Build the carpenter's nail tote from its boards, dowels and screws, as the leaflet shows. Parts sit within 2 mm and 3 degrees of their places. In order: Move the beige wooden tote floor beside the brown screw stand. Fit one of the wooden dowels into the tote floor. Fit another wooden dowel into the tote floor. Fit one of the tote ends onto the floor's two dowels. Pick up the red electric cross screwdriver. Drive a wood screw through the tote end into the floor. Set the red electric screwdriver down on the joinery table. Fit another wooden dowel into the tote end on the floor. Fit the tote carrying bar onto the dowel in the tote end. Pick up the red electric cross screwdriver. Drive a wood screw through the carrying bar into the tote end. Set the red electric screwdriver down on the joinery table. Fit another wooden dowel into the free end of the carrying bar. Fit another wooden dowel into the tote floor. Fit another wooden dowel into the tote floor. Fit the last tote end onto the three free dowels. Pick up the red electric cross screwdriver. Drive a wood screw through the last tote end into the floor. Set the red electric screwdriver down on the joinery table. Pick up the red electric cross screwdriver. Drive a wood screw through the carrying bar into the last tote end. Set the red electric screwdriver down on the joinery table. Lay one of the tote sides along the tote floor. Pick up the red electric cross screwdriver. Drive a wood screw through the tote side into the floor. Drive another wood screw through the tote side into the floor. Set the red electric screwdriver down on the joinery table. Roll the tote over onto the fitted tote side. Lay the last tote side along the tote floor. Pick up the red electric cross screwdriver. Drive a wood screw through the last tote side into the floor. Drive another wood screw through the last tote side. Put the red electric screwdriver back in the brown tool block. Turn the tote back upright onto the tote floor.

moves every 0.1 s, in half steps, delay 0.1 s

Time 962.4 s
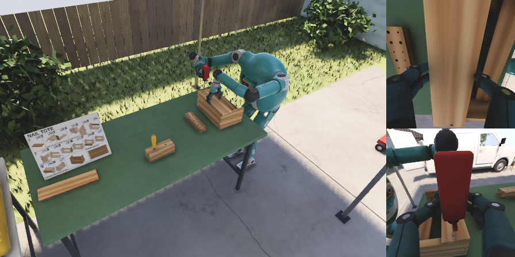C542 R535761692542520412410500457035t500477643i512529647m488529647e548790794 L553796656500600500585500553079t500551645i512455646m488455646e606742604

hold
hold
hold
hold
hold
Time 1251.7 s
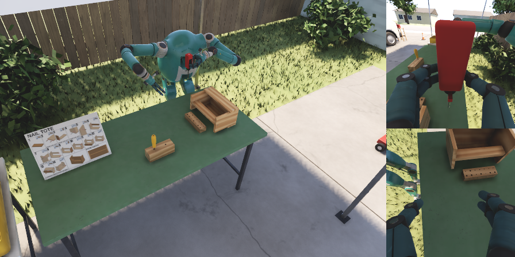C542 R446771651558579520543491410106t500438646i512561647m488561646e378727706 L498743693422521441439500579035t500527645i512475645m488475646e598766759

B510461488
B510460488
B510460488
B510460487
B510460487
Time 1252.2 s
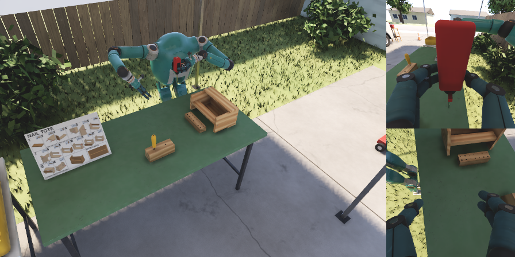C542 R423771638559579517539491408106t500438646i512561647m488561646e357727696 L477743678420521444443500582035t500527645i512475645m488475646e579766739

B510459487
B510459488
Li500533484m500535483 B510460488
B510461488
B510462488
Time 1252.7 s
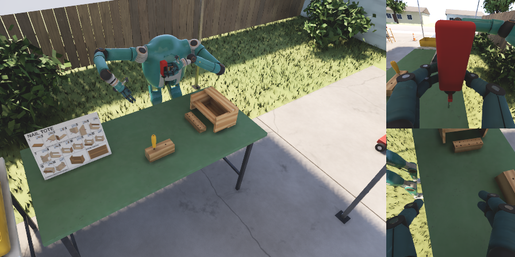C542 R398771626559579514534491407106t500438646i512561647m488561646e335727687 L454743663417521448447500585035t500527645i512475645m488475645e559766719

B510462488
B509463488
B509464489
B509466490
B508467490
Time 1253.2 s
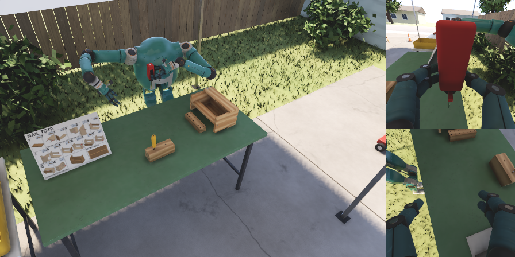C542 R375771616560579511530491405106t500438646i512561647m488561646e315727680 L432743651415521452451500587035t500527645i512475645m488475645e540766702

B508469490
B508470491
B507472491
B506474492
B506476493
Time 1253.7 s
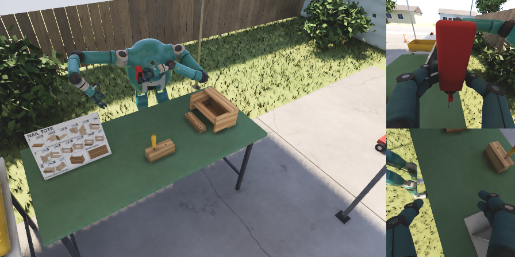C542 R356771608560579509527491404106t500438646i512561647m488561646e299727675 L414743641413521455454500589035t500527645i512475645m488475645e525766689

B506478493
B505481494
B504483495
B504485495
B503487496
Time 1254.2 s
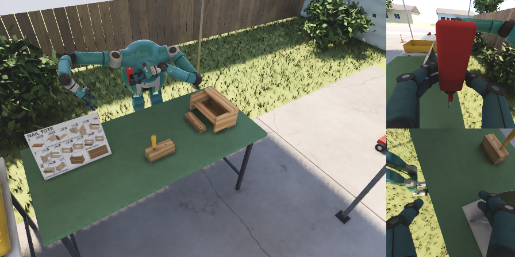C542 R343771604560579508525491404106t500438646i512561647m488561646e288727671 L403743635412521457456500590035t500527645i512475645m488475645e514766681

B503490497
B502492498
B501495498
hold
hold
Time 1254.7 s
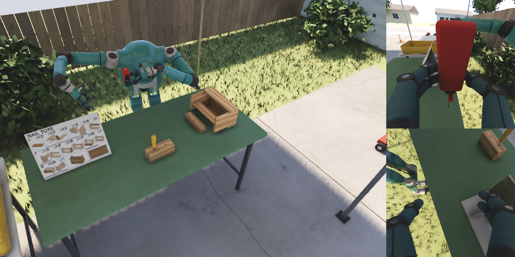C542 R338771602561579507524491403106t500438646i512561647m488561646e284727671 L397743633412521458457500590035t500527645i512475645m488475645e511766679

hold
hold
hold
hold
hold
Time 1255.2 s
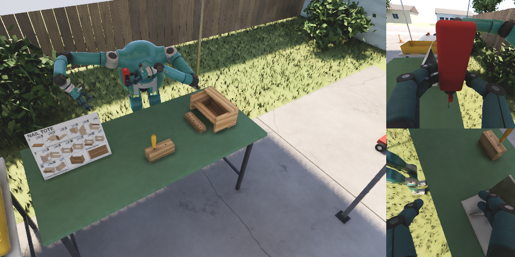C542 R338771602560579507524491403106t500438646i512561647m488561646e284727671 L398743633412521458457500590035t500527645i512475645m488475645e511766679

hold
Le508484501
Le520460503
Le525444506
Le523440508
Le517450507
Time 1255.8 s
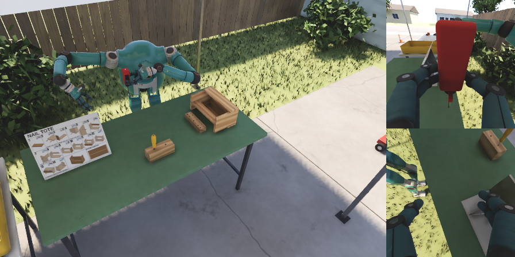C542 R338771602560579507524491403106t500438646i512561647m488561646e284727671 L398742633412521458457500590035t500527645i512475645m488475645e515756680

hold
hold
hold
L511498484500494500500
L524496466500488500500
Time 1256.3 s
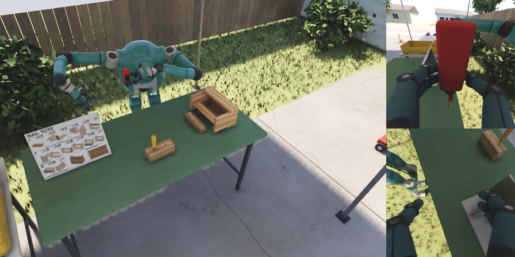C542 R338771602560579507524491403106t500438646i512561647m488561646e284727671 L398742633412521457456500590035t500528645i512475645m488476645e516754680

L538494442500480500500
L547492427500474500500e507496505
L553492416500470500500e504496503
L555492414500468500500e500498500
L558494412500468500500e495502495
